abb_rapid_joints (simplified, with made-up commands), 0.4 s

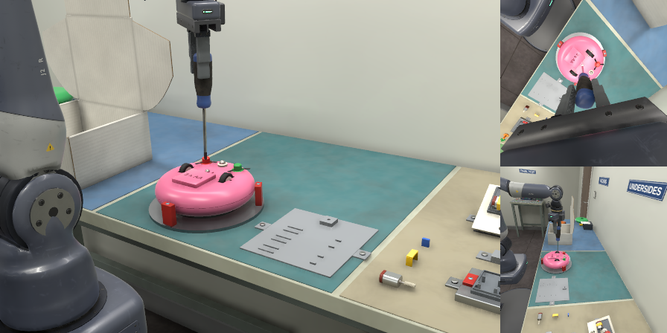R joints 3 9 80 3 91 -151, 423 -8 268, 0 5 -100, 53 85 5, 33. Torso joints 398. Base. Camera -317 -677 464, 74 57 -36, 59 -80 -5
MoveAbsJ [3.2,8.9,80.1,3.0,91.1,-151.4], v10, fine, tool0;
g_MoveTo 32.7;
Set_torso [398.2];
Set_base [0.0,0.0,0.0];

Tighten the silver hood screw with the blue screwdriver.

MoveAbsJ [3.1,8.6,79.3,3.4,92.4,-167.2], v30, fine, tool0;
g_MoveTo 23.7;
Set_base [0.0,-0.1,0.0];
